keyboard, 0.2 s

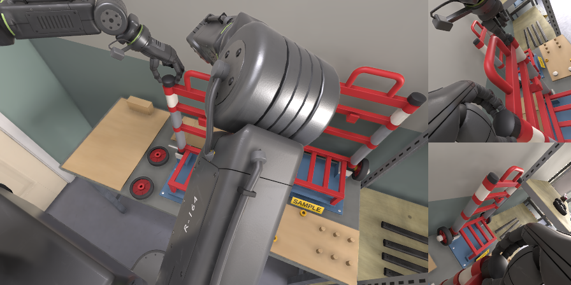R 87 434 428, -1 100 0, 100 0 -8, 30, tips 13 17 105, 20 59 105, 5 61 106, -9 35 47, -18 35 43. L -129 434 515, 0 100 0, -100 0 -9, 31, tips 13 -16 104, 20 -61 106, 5 -60 105, -8 -35 47, -18 -35 43. Base. Camera 890, 0 83 56, 100 0 0

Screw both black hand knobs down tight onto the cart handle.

R> q8 z3 thumb 0 -2 0 index 0 2 0 middle 0 2 0 L> q8 z2 thumb 0 2 0 index 0 -2 0 middle 0 -2 0
